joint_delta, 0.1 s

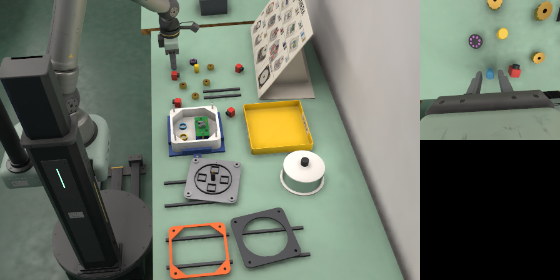R joints 45 18 -8 116 3 46 34, 307 -348 833, 0 0 -100, -100 -1 0, 36. Torso joints 382. Base. Camera -1079 -398 1912, 67 -3 -74, -8 -100 -3

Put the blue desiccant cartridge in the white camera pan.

R500505500503502491499500
